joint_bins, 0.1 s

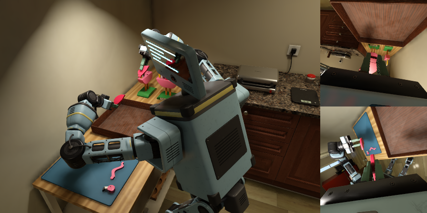R joints 131 26 -72 72 -52 92 46, 519 -58 448, -14 62 -77, 16 -76 -64, 9. L joints 106 57 -68 104 117 -63 -36, 518 169 292, 15 -75 -64, 98 19 1, 18. Torso joints 427. Base. Camera -469 686 1010, 62 -55 -56, -68 -73 -3

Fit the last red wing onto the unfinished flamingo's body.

128 128 128 128 128 128 128 0 128 128 128 128 128 128 128 0 128 129 122 131
